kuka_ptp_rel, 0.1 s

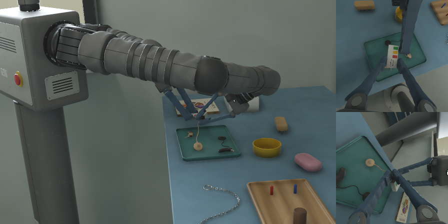R joints 70 62 -87 80 -82 115 -52, 423 -309 93, -47 69 -56, -19 54 82, 4. L joints 78 0 -94 100 -144 72 22, 430 -249 96, 24 -51 -82, -90 -43 0, 31. Camera -565 -1353 640, 59 73 -34, 76 -65 -6

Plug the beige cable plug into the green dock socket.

R: GRIP(1.1)
L: GRIP(0.0)
